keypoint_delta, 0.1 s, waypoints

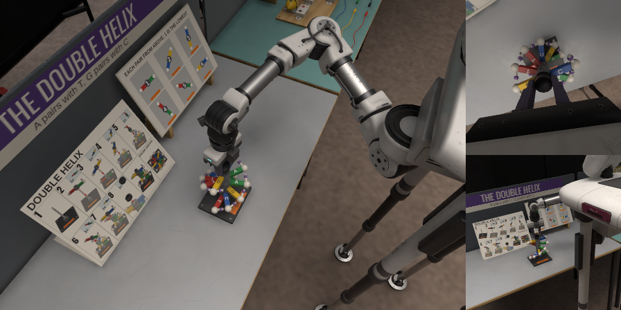R -29 840 527, -1 100 1, 60 0 80, 32. Base. Camera 1803, 0 83 56, 100 0 0

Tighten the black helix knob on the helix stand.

R502501499513500536489500461 B500500500
